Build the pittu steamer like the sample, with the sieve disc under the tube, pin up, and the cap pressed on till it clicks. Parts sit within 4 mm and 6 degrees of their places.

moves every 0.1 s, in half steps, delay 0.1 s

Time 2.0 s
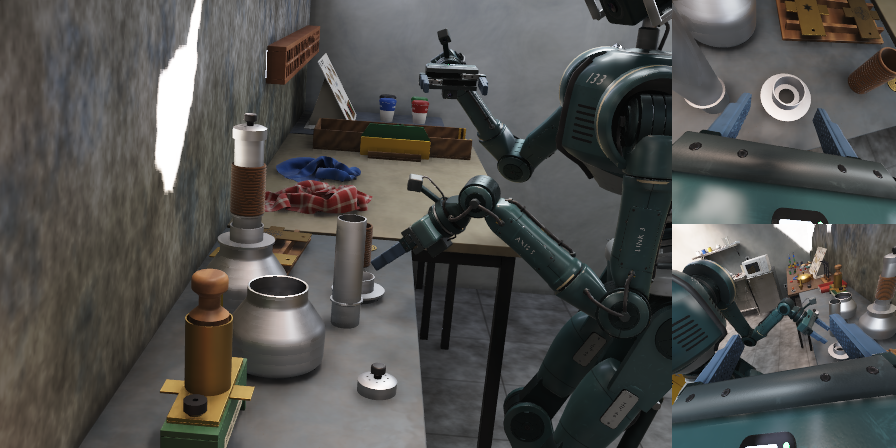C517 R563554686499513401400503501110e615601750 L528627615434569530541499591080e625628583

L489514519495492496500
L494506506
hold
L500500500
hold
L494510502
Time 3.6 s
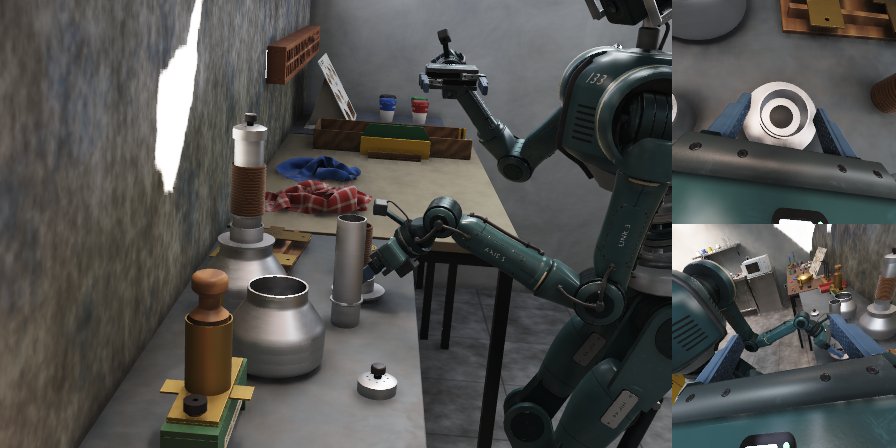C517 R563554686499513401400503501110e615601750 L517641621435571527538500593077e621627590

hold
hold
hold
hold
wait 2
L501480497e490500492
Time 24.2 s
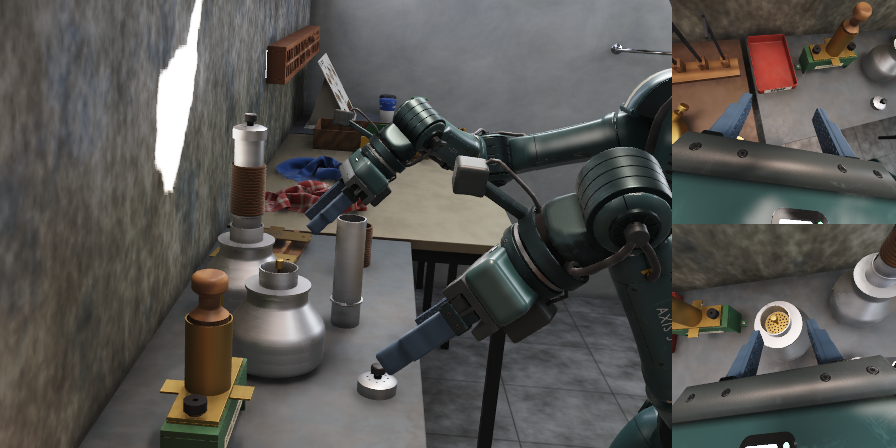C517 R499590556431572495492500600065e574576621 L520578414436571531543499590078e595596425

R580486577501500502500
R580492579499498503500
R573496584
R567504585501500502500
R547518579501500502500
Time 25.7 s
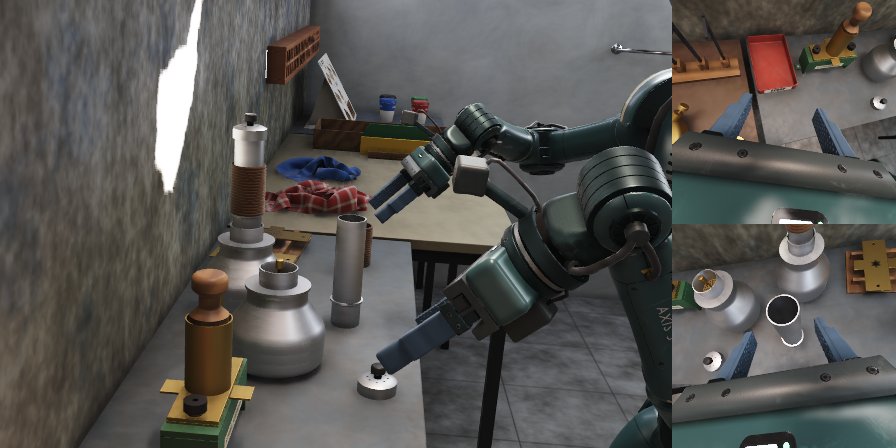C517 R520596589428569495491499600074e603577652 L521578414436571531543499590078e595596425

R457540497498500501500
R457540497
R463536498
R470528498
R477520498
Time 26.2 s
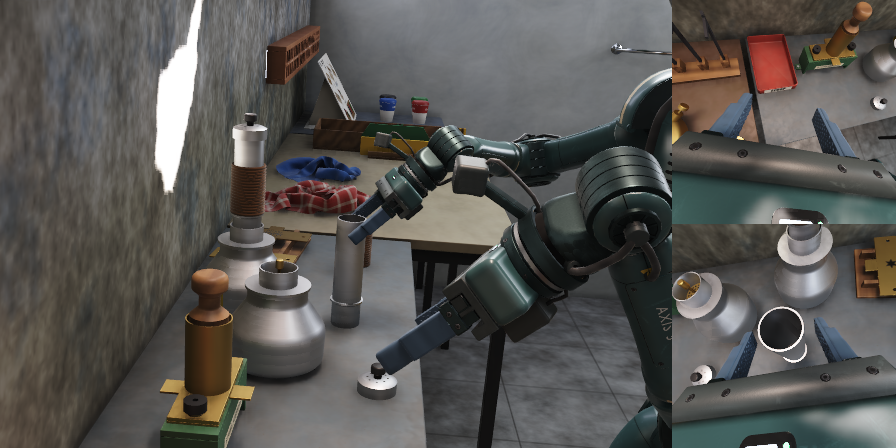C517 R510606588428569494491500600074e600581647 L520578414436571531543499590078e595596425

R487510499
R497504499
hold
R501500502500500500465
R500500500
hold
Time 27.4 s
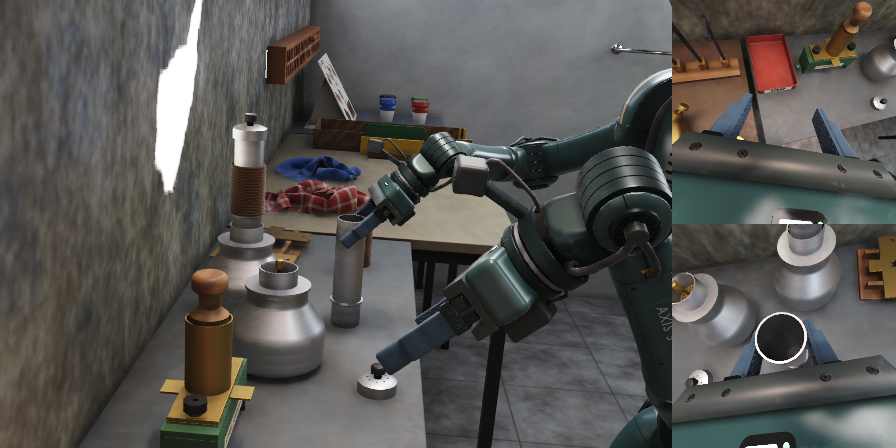C517 R507608588428569494491499600050e599583646 L520578414436571531543499590078e595596425

R494456487
R487432473
R481420460
R475414447
R471412440
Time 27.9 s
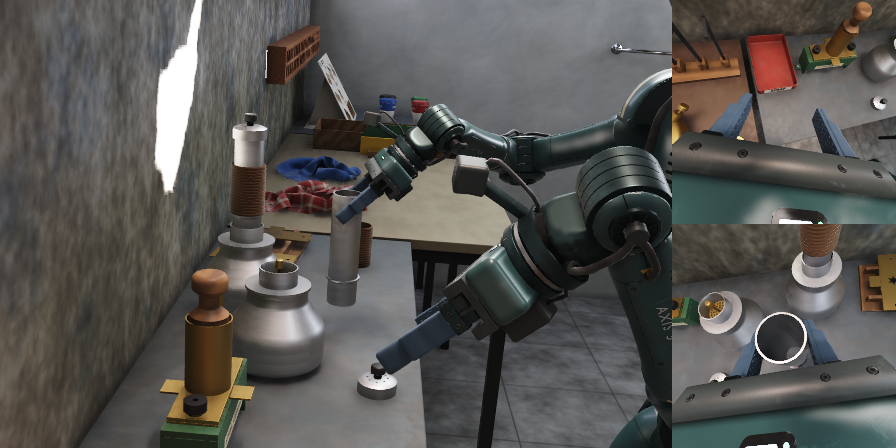C517 R504592580428570494491499600050e588578639 L520578414436571531543499590078e595596425

R469414434
R468416432e435454437
R464420430
R459422429
R451432424
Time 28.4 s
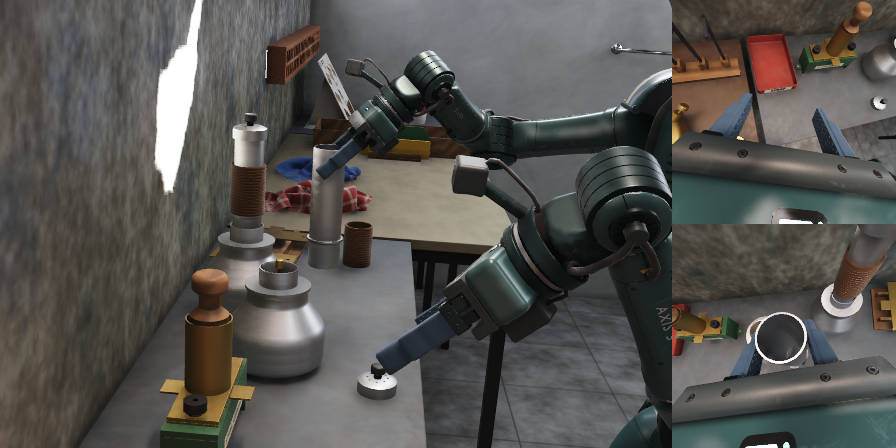C517 R494570562429570494491499600050e572567622 L520578414436571531543499590078e595596425

R447444425
R445464433
R446484447
R462504467
R480516484
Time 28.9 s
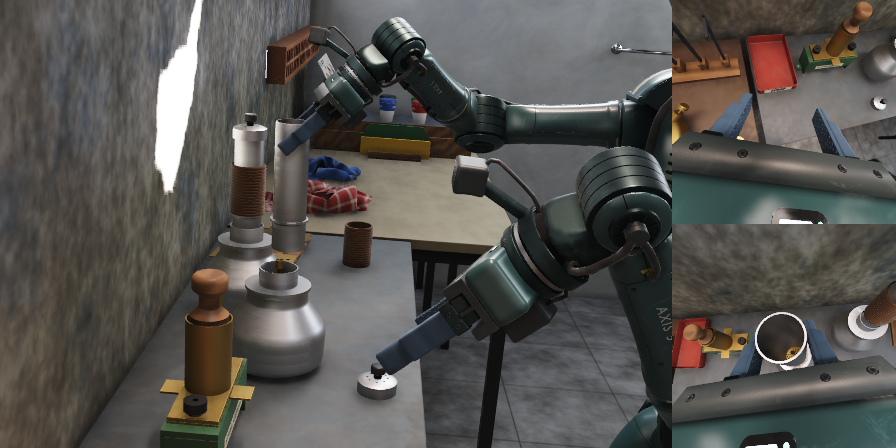C517 R482563547429570494491499600050e564558605 L520578414436571531543499590078e595596425

R492514495498500501500
hold
hold
hold
R501506502
R501512502
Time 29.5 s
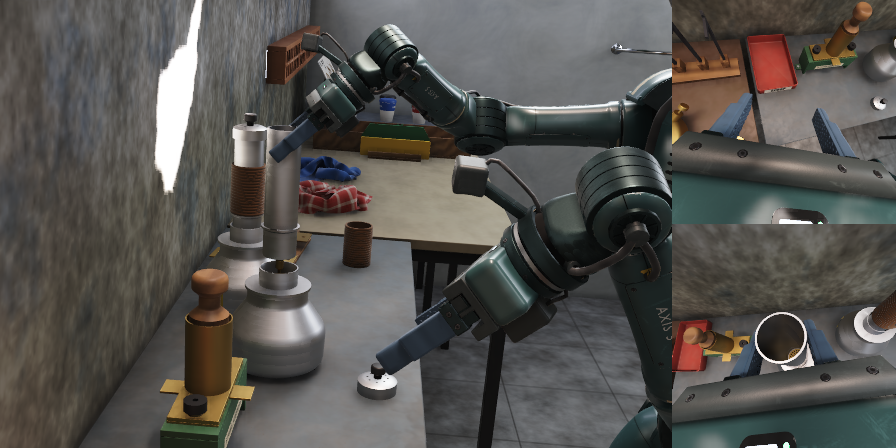C517 R481565546428569494491500600050e564559603 L520578414436571531543499590078e595596425

R500518500
R500522500
R500522500
R500520500
R500520500
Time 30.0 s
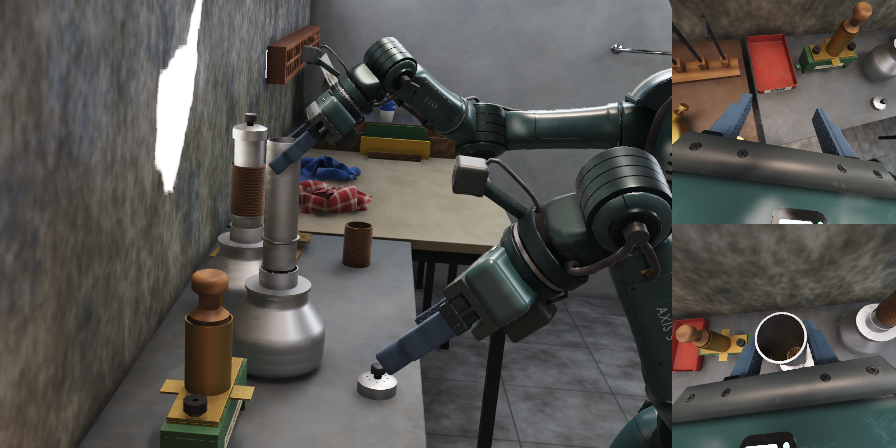C517 R481570546428569494491500600050e564562604 L520578414436571531543499590078e595596425

R503524501
R503524501
R500520500
hold
hold
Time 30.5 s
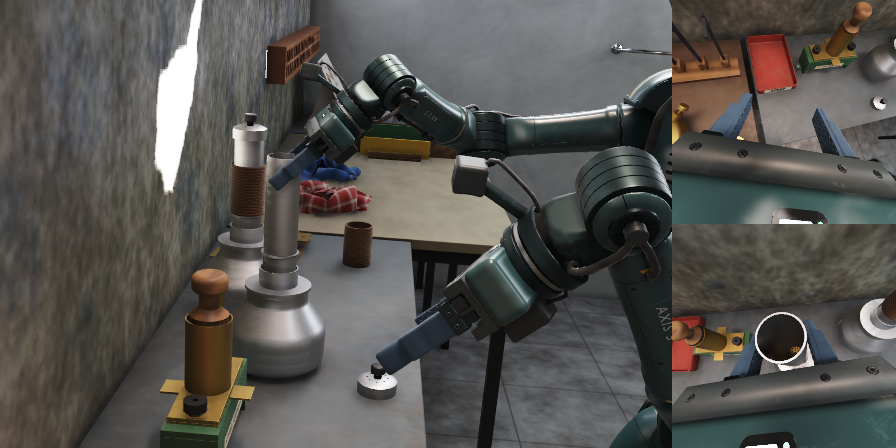C517 R481575546428569494491500600050e565565604 L520578414436571531543499590078e595596425

hold
R500502500502500499520
hold
hold
hold
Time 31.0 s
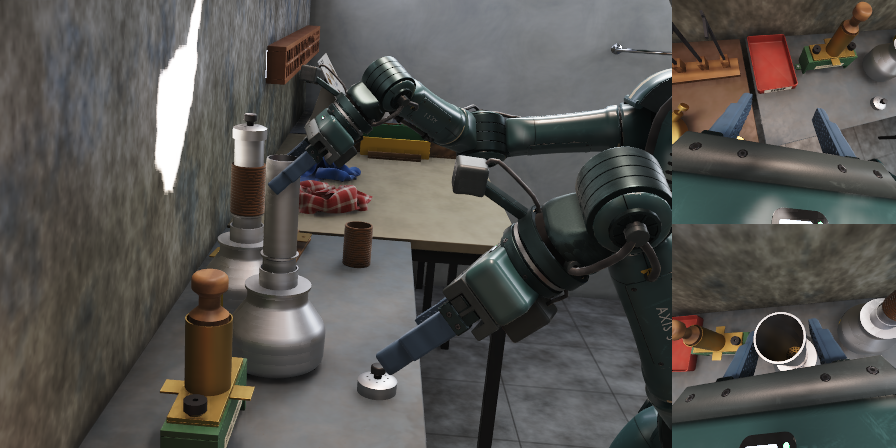C517 R481576546428570494491499600066e565565604 L520578414436571531543499590078e595596425

hold
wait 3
R516484502
R534468504500500500512
R555448507
R567444516
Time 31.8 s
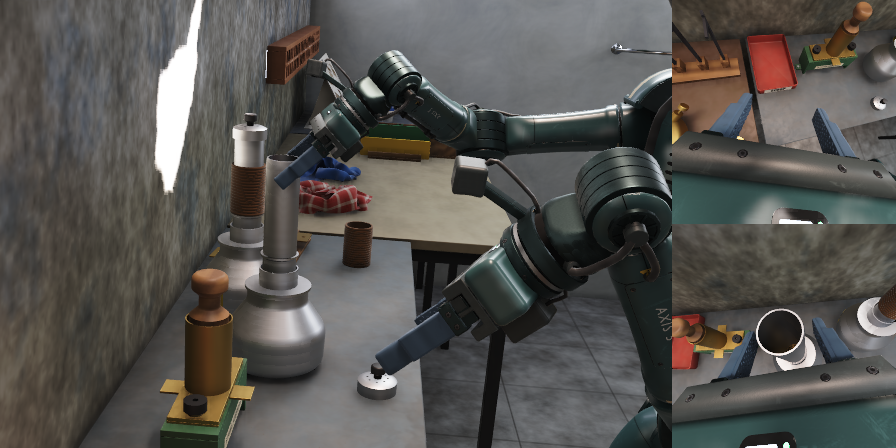C517 R484572546428569494491499600072e565564606 L520578414436571531543499590078e595596425

R570460543500504500500
R563490571500510500500
R547524591500512500500
R534544600500512500500
R527556604500514500500
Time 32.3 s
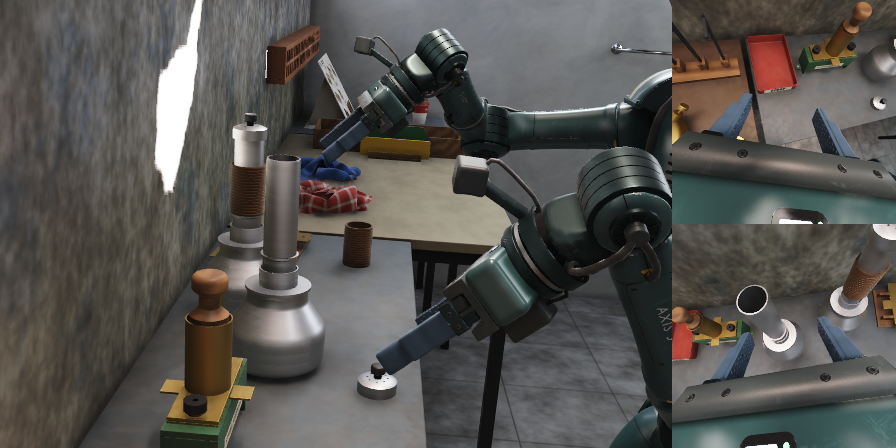C517 R501567562427569499497499600082e573567625 L520578414436571531543499590078e595596425

R526554602500514500500
R527552601500512500500
R527552601500512500500
R525554601501514502500
R525554601501514502500
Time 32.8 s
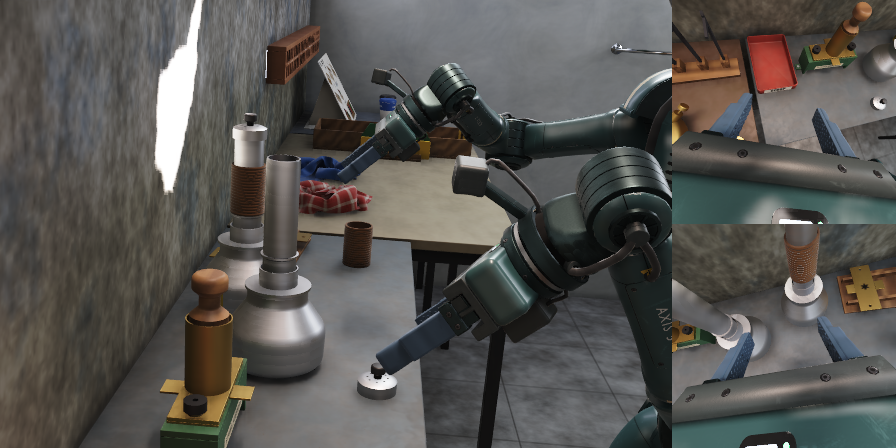C517 R507580586427568506508500600082e587573641 L520578414436571531543499590078e595596425

R526552600500512500500
R526552600500512500500
R526552600500514500500
R526552600500514500500
R526550602501514502500
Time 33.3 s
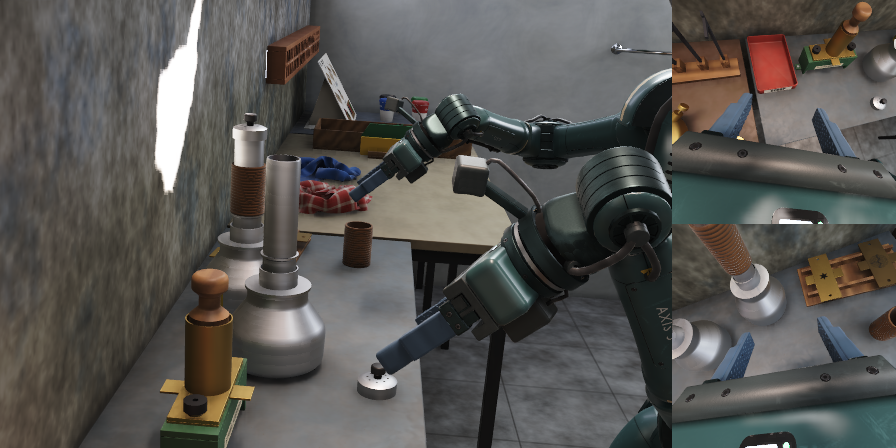C517 R514594613428568515520500598082e608574655 L520578414436571531543499590078e595596425

R526552602501512502500
R526554600500512500500
R525552601500514500500
R525552601501514502500
R526550600501512502500
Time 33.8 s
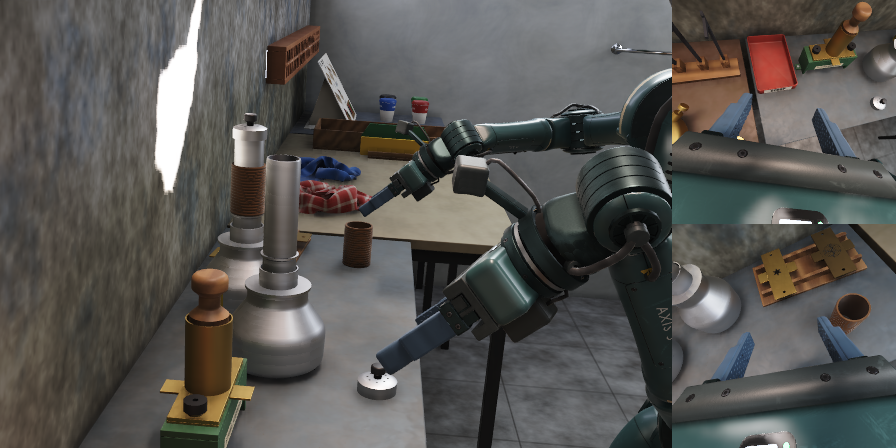C517 R521609642430567524533500595082e629565664 L520578414436571531543499590078e595596425

R524548592500512500500
R520542582500512500500
R516532561500508500500
R513520542500506500500
R507510522
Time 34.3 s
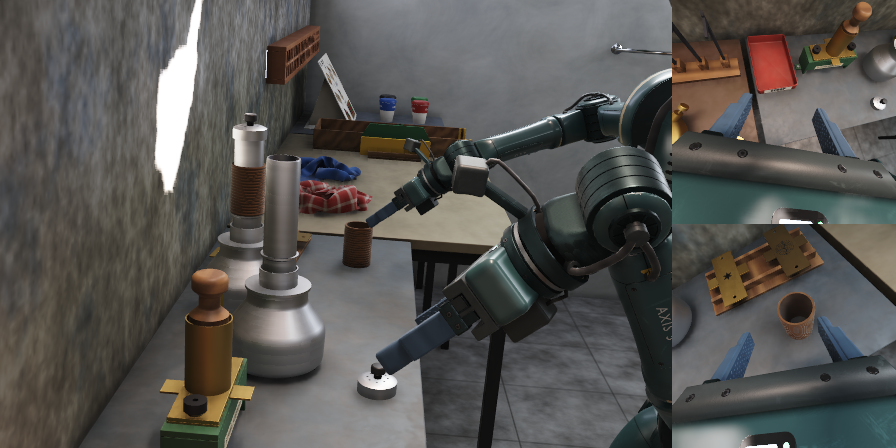C517 R527620663432566531541500591082e634560665 L520578414436571531543499590078e595596425

hold
hold
hold
R499500498
R497502499
R489510505
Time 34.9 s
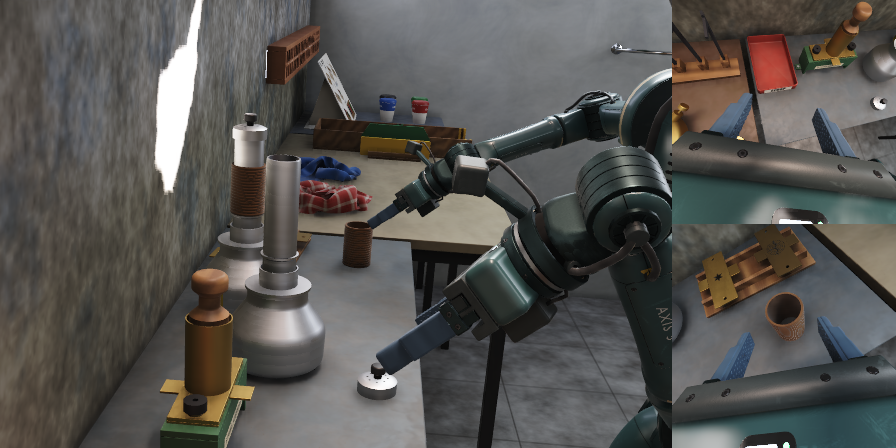C517 R527621665432566532542500591082e634560665 L520578414436571531543499590078e595596425

R479518511
R470528517
R464534521501500502500
R463536519
R468532516e469526489
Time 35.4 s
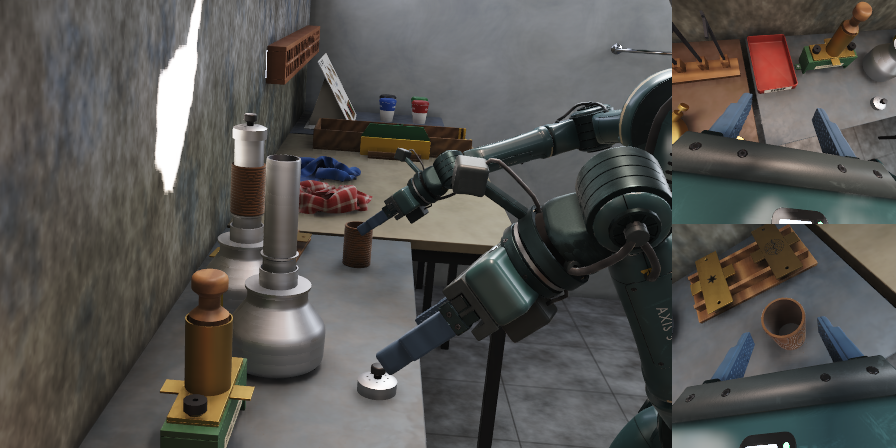C517 R521628668432566532542500591082e629569663 L520578414436571531543499590078e595596425

R475524514e477520491
R480516510e483516492
R491512504
hold
R501500502
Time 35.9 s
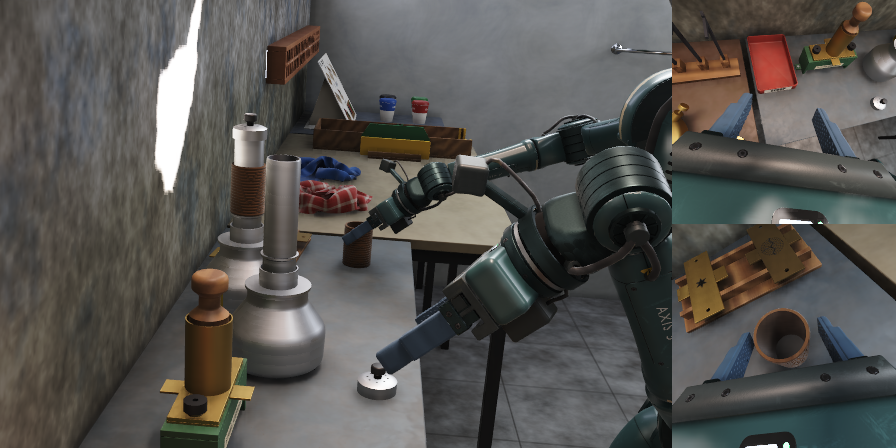C517 R515633671432566532542499591082e625572661 L520578414436571531543499590078e595596425

R501500502500500500467
hold
R500500500
hold
hold
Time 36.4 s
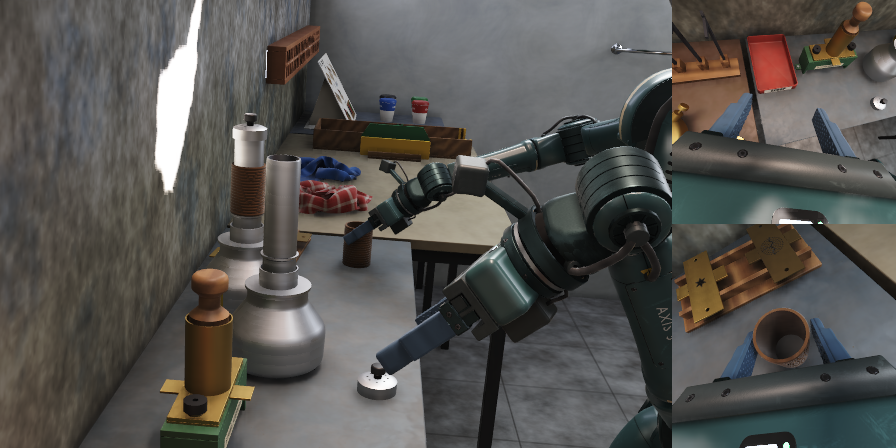C517 R515633671432566532542499591060e625572661 L520578414436571531543499590078e595596425

hold
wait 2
R497480492500498500500
R495458482500496500500
R491438463500492500500
R486430442500490500500
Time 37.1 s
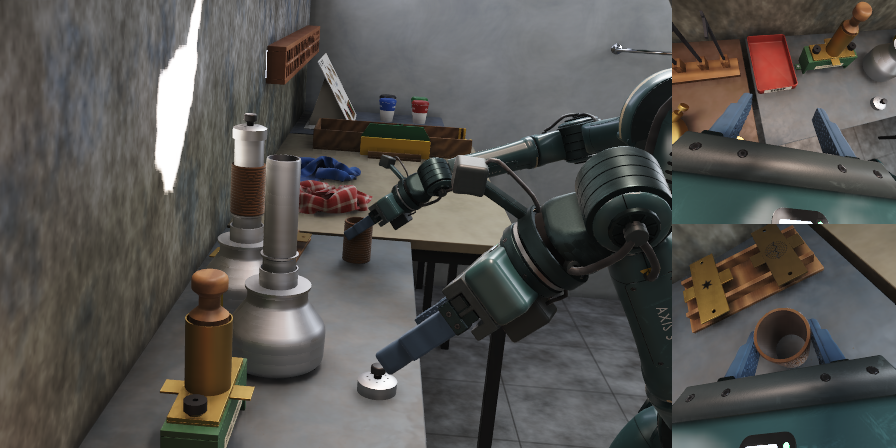C517 R515627668431566530540499592059e625570662 L520578414436571531543499590078e595596425

R481426427500490500500
R478426419500490500500
R477430413500490500500
R476432411500490500500
R476432411500490500500
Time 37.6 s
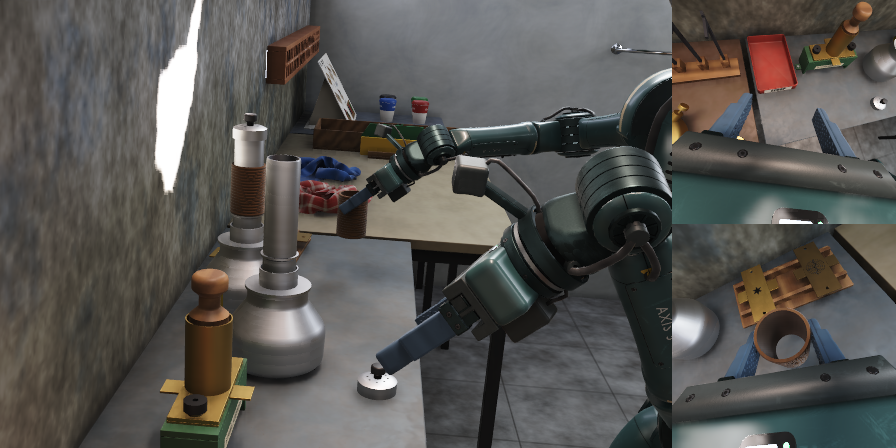C517 R509608648429566524531499595059e619570661 L520578414436571531543499590078e595596425

R476432411500490500500e450504482
R476432411500490500500e446500480
R476432411500490500500
R476434411500490500500
R476434411498488501500
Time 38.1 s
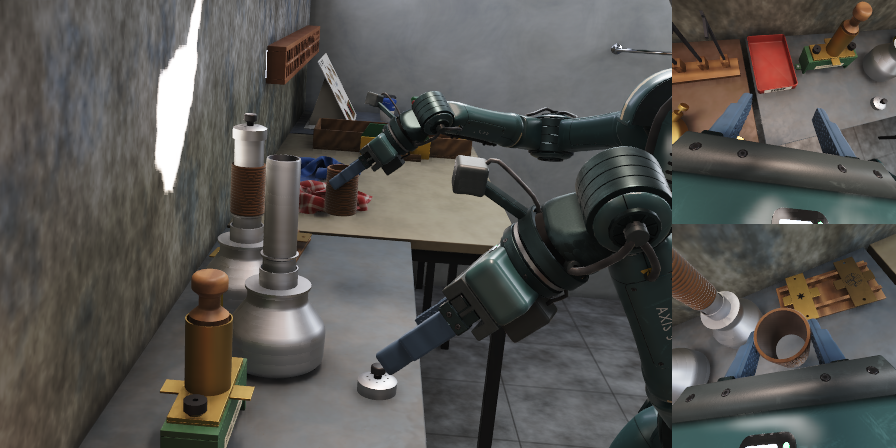C517 R503590625427566517523499597059e604571654 L520578414436571531543499590078e595596425

R476434411498488501500
R476432411500490500500
R476432411500490500500
R476432411500490500500
R476434411498490501500
